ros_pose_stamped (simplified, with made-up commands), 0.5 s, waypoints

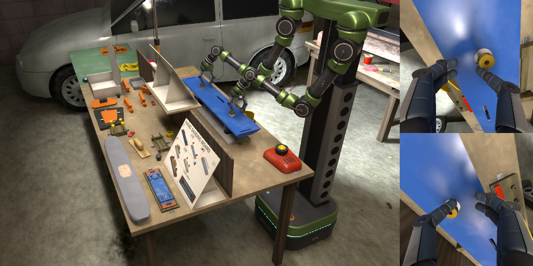R 400 -644 146, 0 0 -100, -92 40 0, 33, tips 0 -26 146, 12 24 146, -12 24 146. L 403 -209 147, 0 0 -100, 91 -42 0, 33, tips 0 26 146, 12 -24 147, -12 -24 147. Base. Camera 1338 1361 1154, -34 -77 -54, -91 41 -1
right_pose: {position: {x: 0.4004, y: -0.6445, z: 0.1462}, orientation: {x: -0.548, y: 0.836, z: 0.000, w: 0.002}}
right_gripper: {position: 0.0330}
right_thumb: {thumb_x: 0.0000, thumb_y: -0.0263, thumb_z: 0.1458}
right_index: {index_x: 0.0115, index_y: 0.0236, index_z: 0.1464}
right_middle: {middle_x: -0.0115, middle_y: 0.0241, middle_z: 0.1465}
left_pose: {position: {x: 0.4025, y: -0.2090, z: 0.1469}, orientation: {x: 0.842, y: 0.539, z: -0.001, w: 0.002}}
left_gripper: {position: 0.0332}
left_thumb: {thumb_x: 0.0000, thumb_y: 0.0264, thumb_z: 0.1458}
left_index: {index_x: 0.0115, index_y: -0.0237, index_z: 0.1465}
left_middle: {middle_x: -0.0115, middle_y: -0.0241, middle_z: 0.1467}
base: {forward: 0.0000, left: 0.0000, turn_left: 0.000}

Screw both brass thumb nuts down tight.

right_pose: {position: {x: 0.4130, y: -0.6131, z: 0.1465}, orientation: {x: -0.550, y: 0.835, z: 0.002, w: 0.001}}
right_gripper: {position: 0.0299}
right_thumb: {thumb_x: 0.0000, thumb_y: -0.0228, thumb_z: 0.1450}
right_index: {index_x: 0.0115, index_y: 0.0237, index_z: 0.1463}
right_middle: {middle_x: -0.0115, middle_y: 0.0242, middle_z: 0.1464}
left_pose: {position: {x: 0.4154, y: -0.1764, z: 0.1459}, orientation: {x: 0.841, y: 0.541, z: -0.001, w: 0.000}}
left_gripper: {position: 0.0287}
left_thumb: {thumb_x: 0.0000, thumb_y: 0.0233, thumb_z: 0.1452}
left_index: {index_x: 0.0115, index_y: -0.0238, index_z: 0.1465}
left_middle: {middle_x: -0.0115, middle_y: -0.0243, middle_z: 0.1466}
base: {forward: -0.0002, left: 0.0006, turn_left: 0.001}
